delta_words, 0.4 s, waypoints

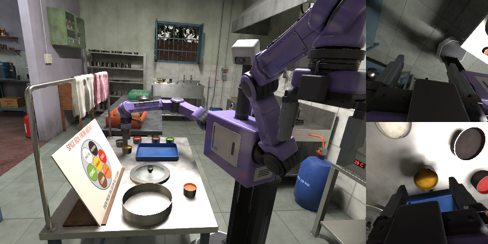R -329 489 1178, 0 100 1, -10 -1 99, 90. L 228 119 317, 0 100 0, -44 0 90, 94. Base. Camera 573, 2 28 96, 100 -6 0

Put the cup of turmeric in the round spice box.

R right 2 down 26 near 1 tipaway 0 close 10 L right 0 B500500500
